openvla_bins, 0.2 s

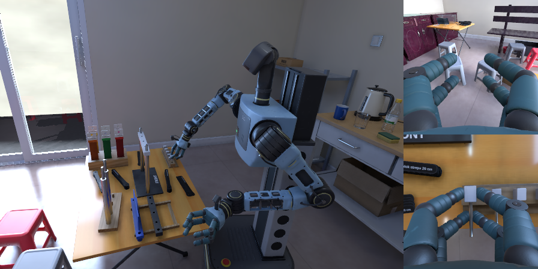R -175 143 1559, -50 84 21, -33 -41 85, 11, tips 19 -14 131, 19 13 131, -19 6 128, -19 -6 128. L -32 323 790, -73 29 -61, -68 -33 65, 35, tips 19 26 131, 19 -26 131, -19 -26 131, -19 26 131. Base. Camera 1303, 6 -91 -40

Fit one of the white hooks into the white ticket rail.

121 113 100 128 128 128 0 128 130 127 128 126 127 128 126 127 128 130 127 128 128 128 128 128 128 81 128 128 128 128 128 128 128 128 128 128 128 128 128 128 128
